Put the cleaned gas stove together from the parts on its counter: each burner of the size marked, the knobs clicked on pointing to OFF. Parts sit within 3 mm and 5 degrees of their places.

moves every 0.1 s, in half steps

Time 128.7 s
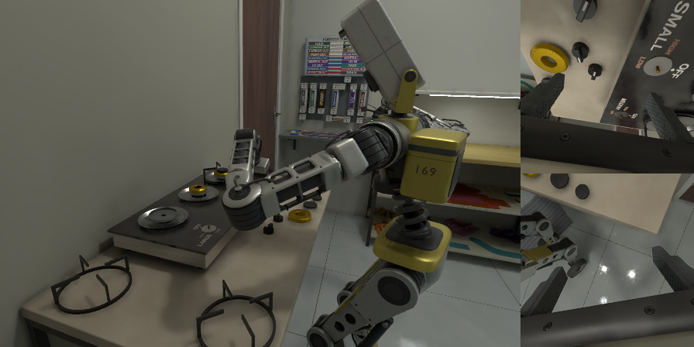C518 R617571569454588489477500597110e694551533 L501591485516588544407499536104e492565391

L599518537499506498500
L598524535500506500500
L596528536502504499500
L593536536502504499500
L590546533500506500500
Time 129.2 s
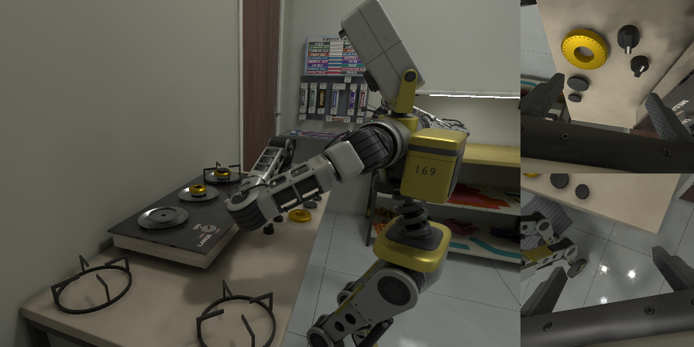C518 R617571569454588489477500597110e694551533 L528600495519588543409500541104e493574406

L580560530500506500500
L568572526500504500500
L543572515500504500500
L520562506
L506538501
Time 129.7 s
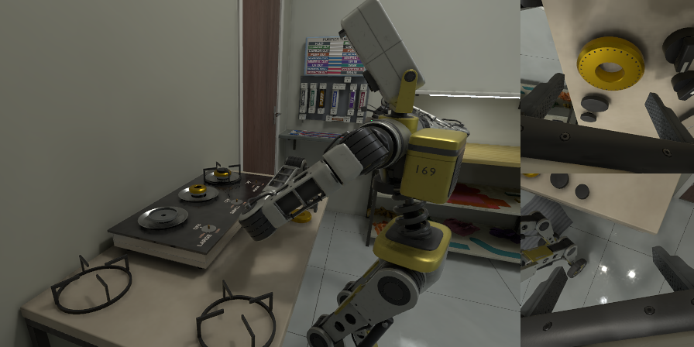C518 R617571569454588489477500597110e694551533 L541618500520589542410500544104e500585413

L500514500
L500502500
hold
L500500500
L500510500
L500520500
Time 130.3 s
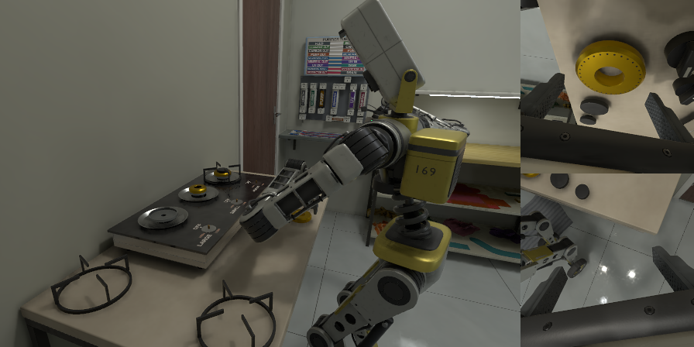C518 R617571569454588489477500597110e694551533 L541619500520588542410500544104e500586413

L500524500
L500522500
L500514500
L500508500
L500504500
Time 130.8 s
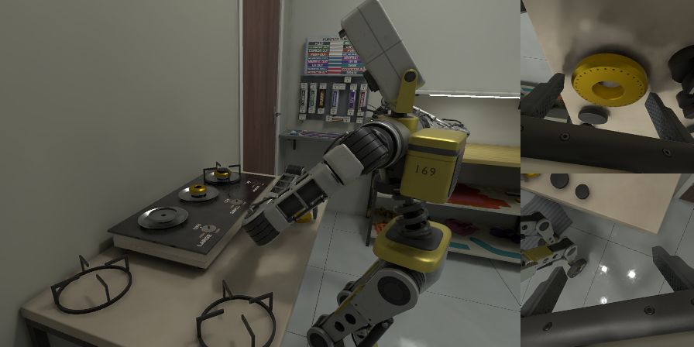C518 R617571569454588489477500597110e694551533 L541624500520588542410500544104e502587412

hold
L500500500500500500476
hold
hold
hold
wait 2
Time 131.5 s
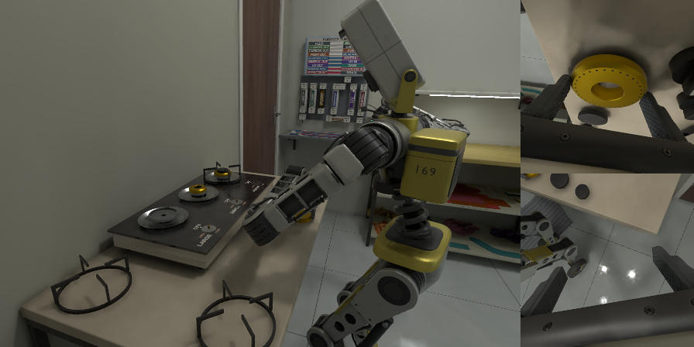C518 R617571569454588489477500597110e694551533 L541624500520588542410500544089e502587412

L500476500
L496450498500498500500
L482424495500496500500
L465408489500492500500
L446410482500490500500
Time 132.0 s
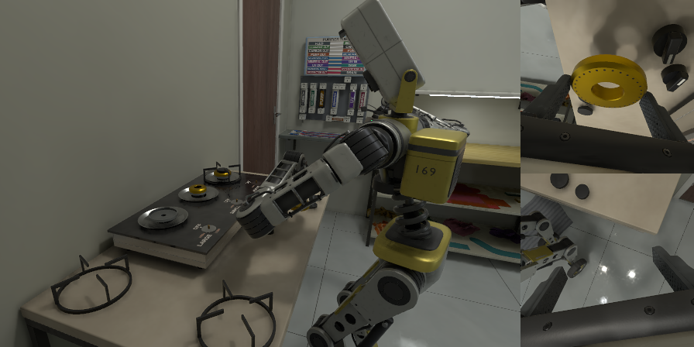C518 R617571569454588489477500597110e694551533 L537609499519588543409500540089e497581413

L430422476500490500500
L418436471500492500500
L410448467500492500500
L405456465500490500500
L402464465500490500500
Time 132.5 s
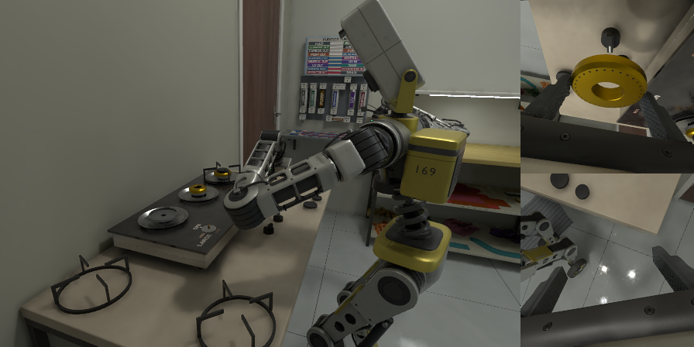C518 R617571569454588489477500597110e694551533 L514592490515588544405500532089e491569400

L399472464500490500500
L398478463500490500500
L398482463500490500500
L397484464498490501500
L397490464499490503500
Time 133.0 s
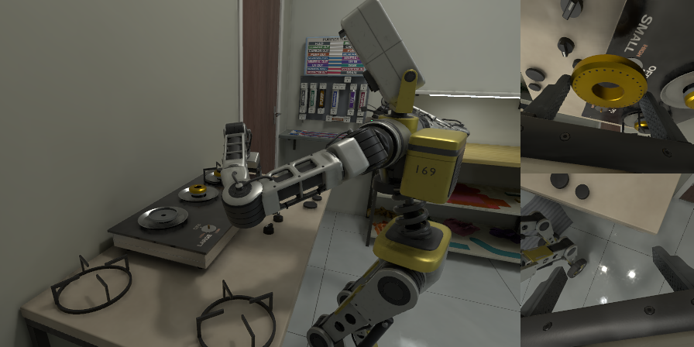C518 R617571569454588489477500597110e694551533 L486585480511588545403500523089e491561388

L398494463501490502500
L397496461500490500500
L396498462500490500500
L396504462498490501500
L396508462498490501500
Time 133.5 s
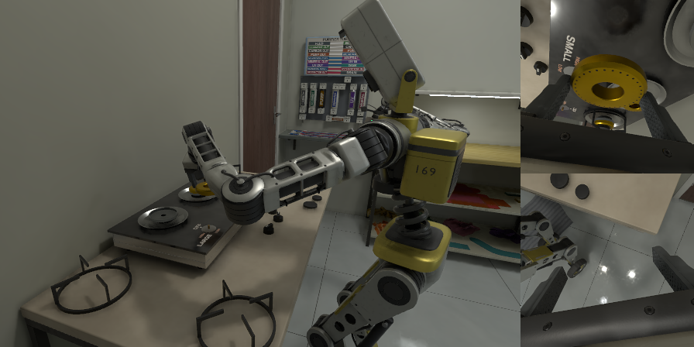C518 R617571569454588489477500597110e694551533 L457585469507588546401500514089e491558387

L397512464500490500500
L399518464501490502500
L401526463499490503500
L407534469498490501500
L437542478498492501500
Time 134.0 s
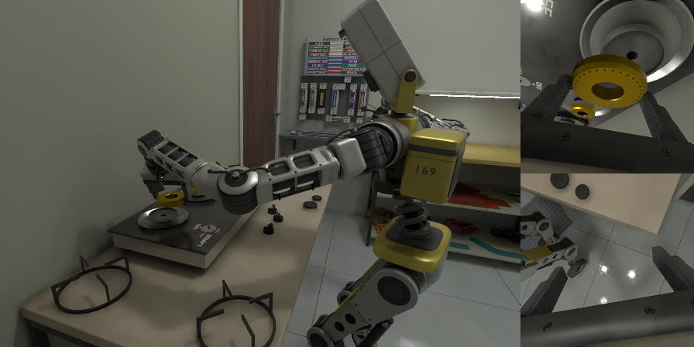C518 R617571569454588489477500597110e694551533 L429591459503588547400501505089e488556396

L466544488
L486528497
hold
hold
hold
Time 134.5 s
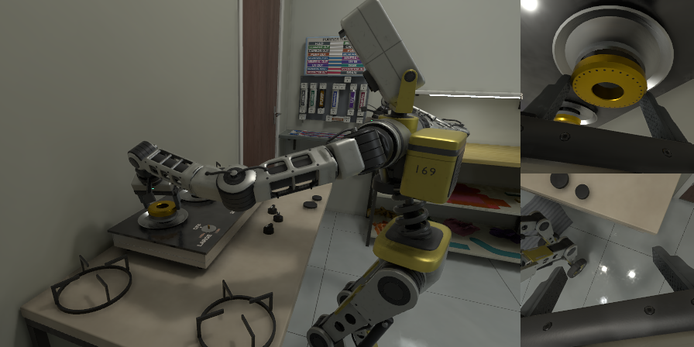C518 R617571569454588489477500597110e694551533 L424597458501589546400500503089e487557399

hold
L500502500
L502504499
L502504499
L500504500
L500504500
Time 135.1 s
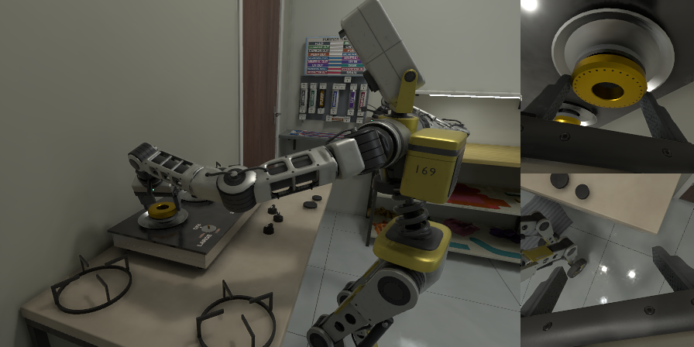C518 R617571569454588489477500597110e694551533 L425599458501589546400500503089e488558399

L501504502
L500506500
L500508500
L500506500
hold
